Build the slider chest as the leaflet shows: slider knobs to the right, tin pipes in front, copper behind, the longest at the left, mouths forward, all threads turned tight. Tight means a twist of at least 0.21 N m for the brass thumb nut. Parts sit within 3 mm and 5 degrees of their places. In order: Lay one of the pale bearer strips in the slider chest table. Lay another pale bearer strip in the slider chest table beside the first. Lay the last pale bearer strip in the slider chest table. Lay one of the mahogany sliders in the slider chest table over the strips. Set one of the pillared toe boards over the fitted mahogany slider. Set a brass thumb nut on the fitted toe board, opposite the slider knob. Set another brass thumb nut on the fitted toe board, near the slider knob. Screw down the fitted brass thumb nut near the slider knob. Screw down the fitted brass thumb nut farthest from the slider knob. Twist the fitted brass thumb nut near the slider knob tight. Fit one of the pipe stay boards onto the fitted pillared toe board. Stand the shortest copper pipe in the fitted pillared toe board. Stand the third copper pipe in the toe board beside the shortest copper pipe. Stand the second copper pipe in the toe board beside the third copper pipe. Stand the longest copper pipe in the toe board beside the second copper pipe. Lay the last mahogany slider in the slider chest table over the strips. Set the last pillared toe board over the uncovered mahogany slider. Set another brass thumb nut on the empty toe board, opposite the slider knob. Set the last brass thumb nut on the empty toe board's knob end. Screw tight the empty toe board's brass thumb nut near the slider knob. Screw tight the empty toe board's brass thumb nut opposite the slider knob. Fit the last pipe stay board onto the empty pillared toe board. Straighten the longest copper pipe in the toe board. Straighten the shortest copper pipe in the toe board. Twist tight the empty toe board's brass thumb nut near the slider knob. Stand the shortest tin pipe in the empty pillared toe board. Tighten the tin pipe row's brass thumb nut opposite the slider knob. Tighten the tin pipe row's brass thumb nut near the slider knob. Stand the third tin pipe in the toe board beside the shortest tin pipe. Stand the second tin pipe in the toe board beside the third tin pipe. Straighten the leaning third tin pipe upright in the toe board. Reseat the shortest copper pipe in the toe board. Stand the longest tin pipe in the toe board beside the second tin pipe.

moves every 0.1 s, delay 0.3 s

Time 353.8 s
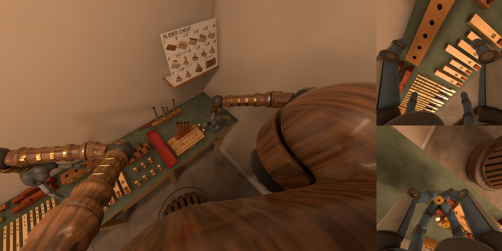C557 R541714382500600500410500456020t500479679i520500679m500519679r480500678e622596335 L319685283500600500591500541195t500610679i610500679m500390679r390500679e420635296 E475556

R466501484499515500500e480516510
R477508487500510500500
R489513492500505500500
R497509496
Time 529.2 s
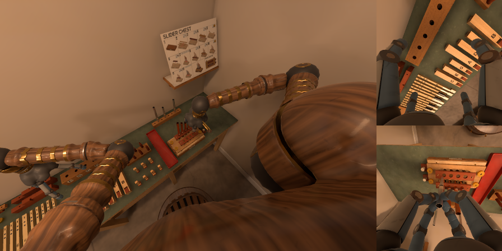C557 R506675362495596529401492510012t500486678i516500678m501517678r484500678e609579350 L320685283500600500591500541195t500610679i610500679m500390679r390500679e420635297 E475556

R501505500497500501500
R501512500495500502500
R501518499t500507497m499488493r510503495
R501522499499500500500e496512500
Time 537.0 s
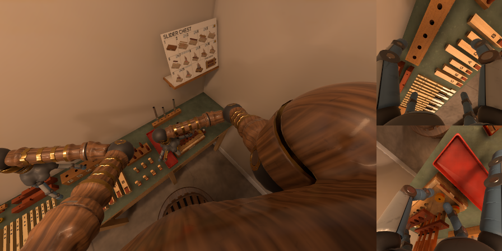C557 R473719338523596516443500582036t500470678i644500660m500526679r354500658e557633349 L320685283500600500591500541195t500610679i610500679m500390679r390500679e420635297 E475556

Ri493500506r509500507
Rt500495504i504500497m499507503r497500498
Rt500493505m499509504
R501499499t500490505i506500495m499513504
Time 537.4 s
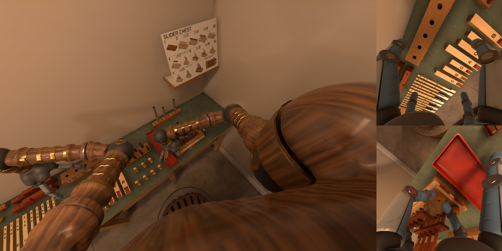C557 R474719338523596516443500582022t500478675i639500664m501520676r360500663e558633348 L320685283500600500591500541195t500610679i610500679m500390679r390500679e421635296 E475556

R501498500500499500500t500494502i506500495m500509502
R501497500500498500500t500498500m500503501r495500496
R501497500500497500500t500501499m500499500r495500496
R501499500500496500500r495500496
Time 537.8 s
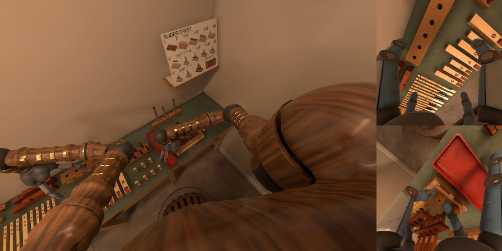C557 R474719338523596516443500582035t500472679i642500661m500527679r360500663e558633348 L320685283500600500591500541195t500610679i610500679m500390679r390500679e421635297 E475556

Rr497500497
hold
hold
R500500499
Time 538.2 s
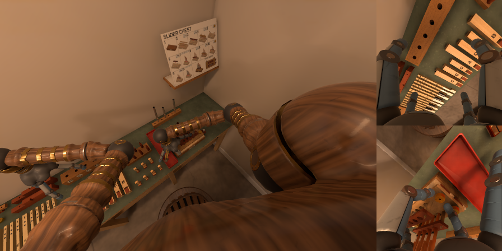C557 R474719338522596517439500579040t500471679i645500659m500530680r356500659e558632349 L320685283500600500591500541195t500610679i610500679m500390679r390500679e421635297 E475556

R500501499
hold
hold
hold
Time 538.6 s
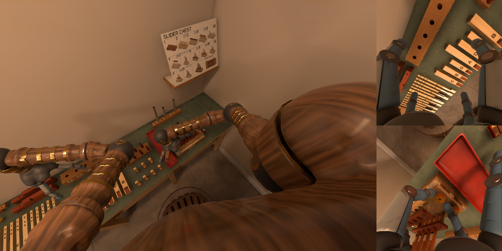C557 R474719338522596517439500579039t500471679i645500659m500530679r354500658e558632349 L320685283500600500591500541195t500610679i610500679m500390679r390500679e421635297 E475556

hold
hold
R501500500
hold
R501499500
hold
hold
R501500499
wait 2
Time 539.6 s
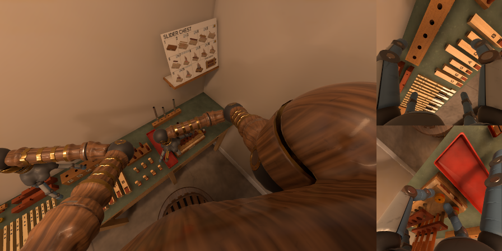C557 R474719338522596517439500579039t500471679i645500659m500530679r354500657e558632349 L320685283500600500591500541195t500610679i610500679m500390679r390500679e421635297 E475556

hold
Rt500512501m500492500
hold
Rt500512500m500492500
R500500500t500513499m500492500
Rt500514497m500492499
Rt500515496m500492499
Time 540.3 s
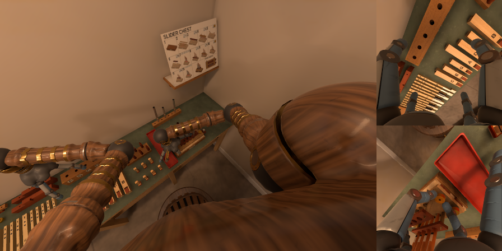C557 R474719338522596517439500579025t500479681i645500659m500524680r354500657e558632349 L320685283500600500591500541195t500610679i610500679m500390679r390500679e421635297 E475556

Rt500522490m500492499
Rt500527485
Rt500533478m501490498
Rt500534477m501489497
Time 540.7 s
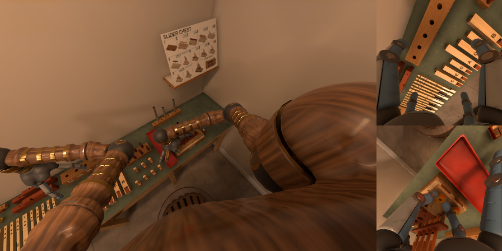C557 R474719338522596516438501579021t500482683i645500659m500523682r354500657e558632350 L320685284500600500591500541195t500610679i610500679m500390679r390500679e420635297 E475556

Rt500533477
Rt500533476
hold
R498501504t500533476
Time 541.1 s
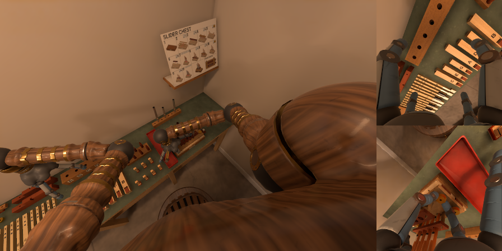C557 R474718338522596517438500579019t500485682i645500659m500524684r354500657e558632350 L319685284500600500591500541195t500610679i610500679m500390679r390500679e420635297 E475556

R498500504
R496500503500504500500t500532476
R494501503500508500500t500531476
R493502502500510501500t500527479m500487495
R492502502501509502500t500525482
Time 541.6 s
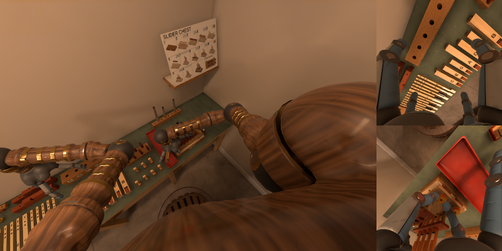C557 R474718338522596517438500579018t500488680i645500659m501526685r354500657e558632350 L319685284500600500591500541195t500610679i610500679m500390679r390500679e420635297 E475556

R492502502501506502500t500523485
Rt500521488
Rt500520489m500488496
hold
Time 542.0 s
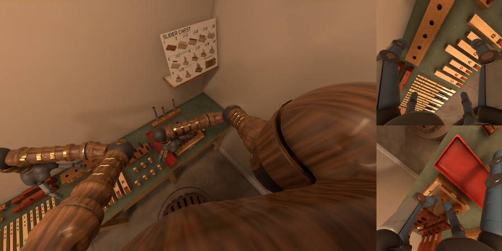C557 R474718337525596514448502585013t500493676i645500659m501526686r354500657e556634348 L319685284500600500591500541195t500610679i610500679m500390679r390500679e420635297 E475556

hold
R493504502501504502500
R493505502501508503500
R493505502501510503500e499506496
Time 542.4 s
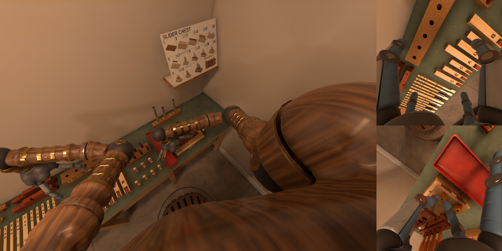C557 R473717338526596513450502586013t500493678i645500659m501526686r354500657e556635348 L319685284500600500591500541195t500610679i610500679m500390679r390500679e420635297 E475556

R492506502502510503500
hold
hold
R492506503501505503500
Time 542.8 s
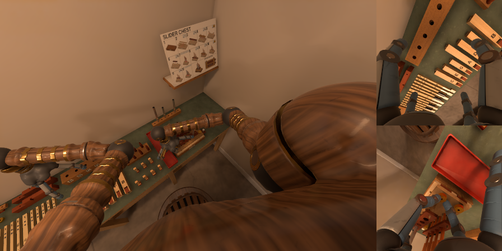C557 R473717338527596510457502590013t500493678i645500659m502526686r354500657e556636347 L319685284500600500591500541195t500610679i610500679m500390679r390500679e420635297 E475556

R492506503501510503500
R492507503502512503500e497500500
R491507503502511503500e495492507
Re496495505
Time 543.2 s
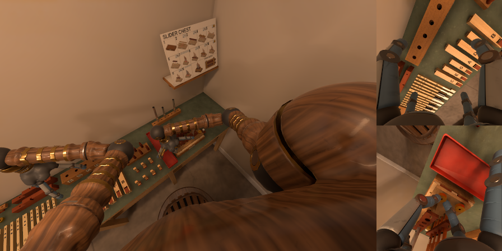C557 R473717338528596509464502593013t500493678i645500659m502526686r354500657e555637346 L319684284500600500591500541195t500610679i610500679m500390679r390500679e419635298 E475556

hold
hold
R492507503502502503500
hold
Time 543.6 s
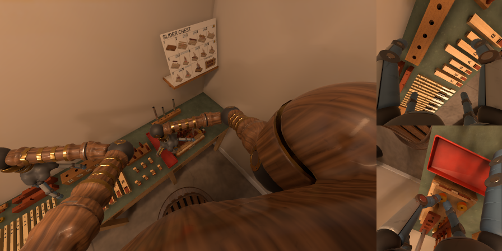C557 R473717338530595505476502597013t500493678i645500659m503526686r354500657e554636348 L319685284500600500591500541195t500610679i610500679m500390679r390500679e419635298 E475556

hold
R494506503
R496505503502500504500
R498504503502499504500
R500503502502499503500
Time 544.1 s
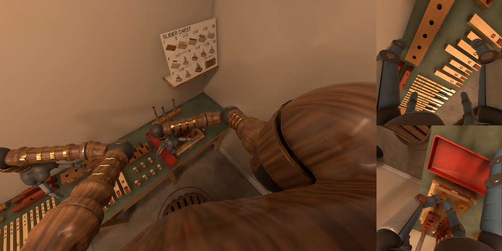C557 R473717338530595505477502597013t500493678i645500659m503526686r354500657e553636348 L319684284500600500591500541195t500610679i610500679m500390679r390500679e419635298 E475556

R499501502
R499499502
hold
Rt500501497
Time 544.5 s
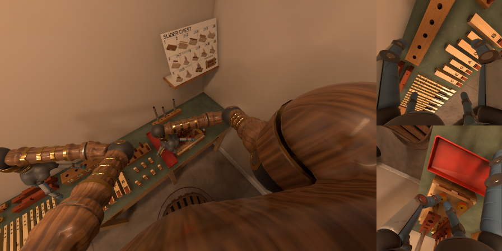C557 R474717338528596506475502597013t500494678i645500659m503526686r354500657e556635348 L319685284500600500591500541195t500610679i610500679m500390679r390500679e420635297 E475556

Rt500501495m499488496
R499499502t500501494m500489497
Rt500504495m500493498
R500497500t500504500i501500500m500499500
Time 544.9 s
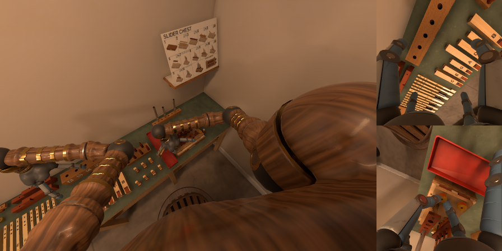C557 R474717337527596506475501597013t500493678i645500659m503526686r354500657e557635347 L320684284500600500591500541195t500610679i610500679m500390679r390500679e420635297 E475556

R500495500500500500500t500503502m500503500
R500494500t500501501m500504500e496492507
R499493500500499500500m500504500e495487510
R499493501500498500500t500498499m500504499e495485511
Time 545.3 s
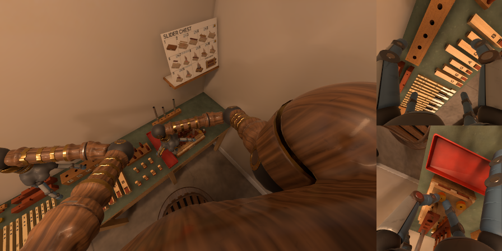C557 R474717338527596507475500597015t500489677i645500659m503523686r354500657e558635347 L320685283500600500591500541195t500610679i610500679m500390679r390500679e421635297 E475556

R500494501500498500500t500491500m498501496e496487510
R500496500t500486501m498502495e497492506
Rt500483501i501500499m498505496
Rm499505497
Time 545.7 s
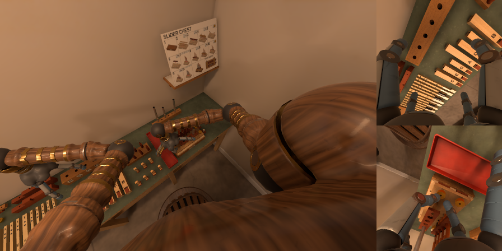C557 R474714338527596507474500597017t500490678i645500658m503527686r354500657e556631350 L320685283500600500591500541195t500610679i610500679m500390679r390500679e421635297 E475556

Rm499503498
Rm499500499
R502494499499499501500t500502500m499497499
R505482497497496502500t500508497i497500502m500489496r503500503
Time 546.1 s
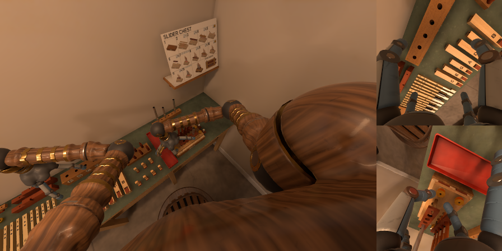C557 R473713338527596508473500596038t500472679i646500658m501530680r354500657e556629352 L320685283500600500591500541195t500610679i610500679m500390679r390500679e421635297 E475556

R512473497496492503500t500502500i500499500m500497500r500501500
R525472497493489504500t500505498i498500502m500492497r502500502
R537476499491488505500t500497502i502500499m500503502r499500499e551479502
R545480501491487506500t500498501e560476497
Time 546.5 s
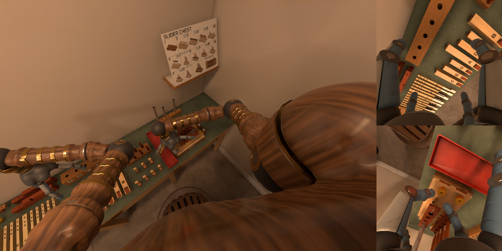C557 R474710338525597506470501595034t500473678i645500658m500527678r354500658e558627352 L320685283500600500591500541195t500610679i610500679m500390679r390500679e421635296 E475556

R548484504491486506500e564475492
R550487507491486506500e564476485
R550490509492487506500i502500498e563474480
R550491511493487507500e558471477
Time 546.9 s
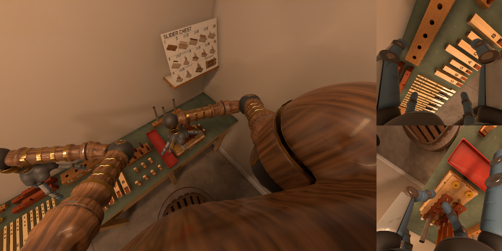C557 R488699337516599500453508588031t500474679i645500659m500525678r355500658e579619352 L320685283500600500591500541195t500610679i610500679m500390679r390500679e421635296 E475556

R548493514493487507500
R543495520493487507500
R536499527494487507500i503500497
R526505534495486507500
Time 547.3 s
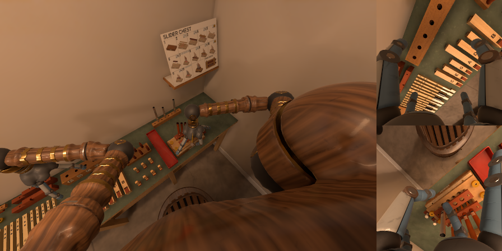C557 R509694341507599491434511574033t500473679i644500659m500526679r354500658e607607343 L320685283500600500591500541195t500610679i610500679m500390679r390500679e420635297 E475556

R515511539495486507500
R505516543495487507500
R497520544495487507500
R493522542496488507500
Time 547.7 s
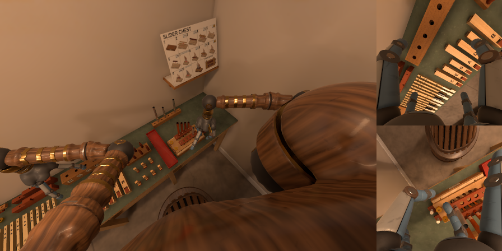C557 R525694352498598482419509558034t500473679i644500660m500526679r354500658e622598334 L319685284500600500591500541195t500610679i610500679m500390679r390500679e420635297 E475556

R491523533498490506500e475513516
R492524518500493504500
R493524504
R494522497501499500500
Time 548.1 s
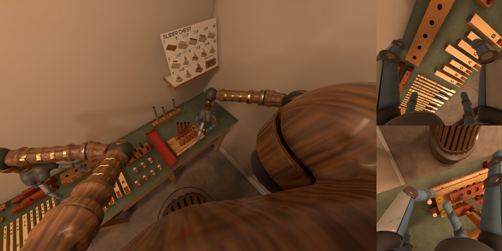C557 R525703371491596472409503540034t500473679i644500660m500526679r354500658e616602338 L319685283500600500591500541195t500610679i610500679m500390679r390500679e420635296 E475556

R494519495
R496515496
R498511497
R499506498
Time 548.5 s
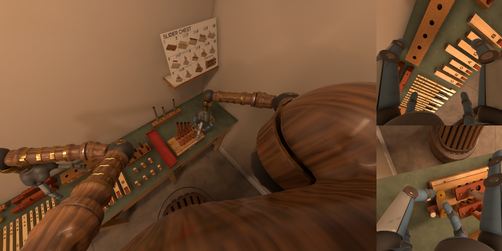C557 R522713376489595470406500534034t500473679i644500660m500526679r354500658e609608341 L320685283500600500591500541195t500610679i610500679m500390679r390500679e420635296 E475556

R500502499
R500500499
hold
hold
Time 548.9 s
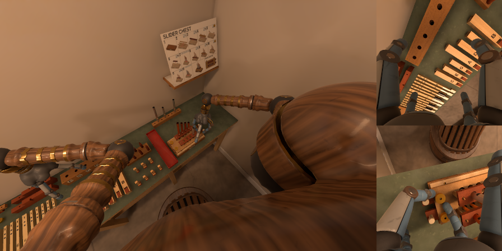C557 R521719375490595471406500534034t500473679i644500660m500526679r354500658e607611340 L320685283500600500591500541195t500610679i610500679m500390679r390500679e420635296 E475556

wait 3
R499498498
hold
hold
Rt500507500m500493500
Rt500512500m500492500
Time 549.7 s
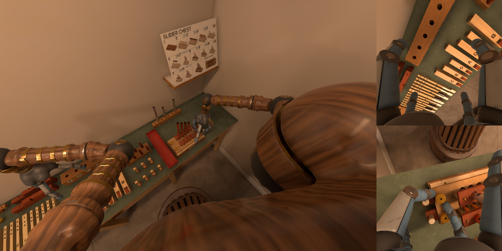C557 R521719375490595471406500534034t500473679i644500660m500526679r354500658e607611340 L320685283500600500591500541195t500610679i610500679m500390679r390500679e420635296 E475556

Rt500512500m500492500
Rt500512499m500492499
Rt500514498m500492500
Rt500515496
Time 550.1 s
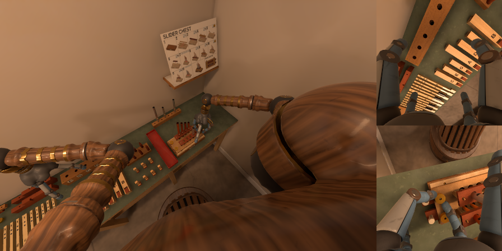C557 R521719375490595471406500534023t500479680i644500660m500522679r354500658e607611340 L320685283500600500591500541195t500610679i610500679m500390679r390500679e420635296 E475556

Rt500518494m500492499
Rt500526486m499489497
Rt500532479
Rt500533478m499488496
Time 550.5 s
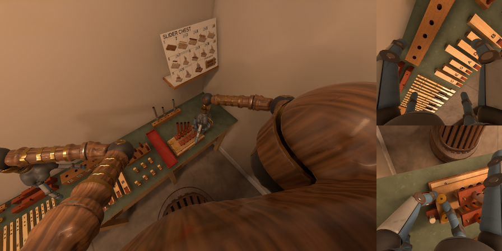C557 R521718376490595471406501534020t500483683i644500660m500523683r354500658e607611341 L319685283500600500591500541195t500610679i610500679m500390679r390500679e420635297 E475556

hold
Rt500511491i502500499
Rt500507492
R493504494500502501500t500506492
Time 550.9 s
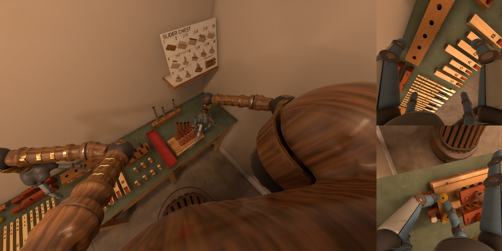C557 R522718376490595471406500534014t500492678i644500660m504526685r354500658e608611340 L319685283500600500591500541195t500610679i610500679m500390679r390500679e419635297 E475556

R495504492500504501500t500509493
R496503490499506501500t500512494
R496503490499506501500t500515495e501504497
R495504491499504501500
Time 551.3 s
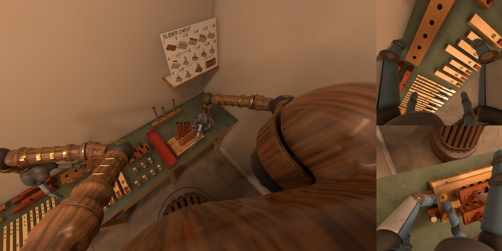C557 R522718376490595472407500536013t500491676i645500659m503523685r354500658e608611340 L319685283500600500591500541195t500610679i610500679m500390679r390500679e420635296 E475556

hold
hold
hold
R492505492499502501500
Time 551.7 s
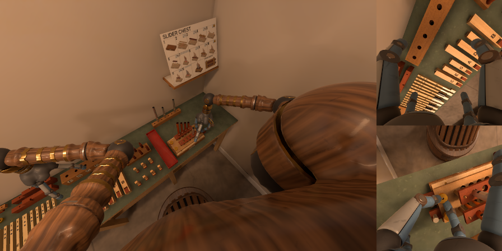C557 R522718375488595472409500542012t500495677i645500658m502527686r354500658e610610339 L319684283500600500591500541195t500610679i610500679m500390679r390500679e419635297 E475556

R492506491500505501500
R491506491500506501500
R491506491499505501500
R490506491499503502500
R490506491499502502500
